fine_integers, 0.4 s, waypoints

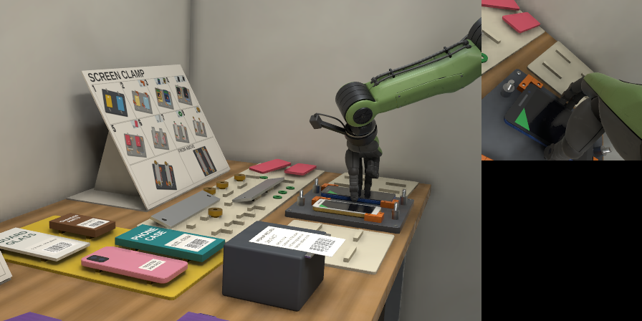R 239 -470 28, -5 4 -100, -50 -86 -1, 69, tips 15 6 124, 24 89 125, 6 90 125, -10 43 56. Base. Camera 657 746 345, -13 -97 -20, -99 12 4
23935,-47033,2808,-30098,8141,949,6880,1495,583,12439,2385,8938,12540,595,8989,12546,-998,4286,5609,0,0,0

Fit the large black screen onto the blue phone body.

23901,-47104,2781,-30121,8147,956,7697,1488,206,12437,2386,9362,12542,607,9413,12543,-997,4215,5612,2,0,-1
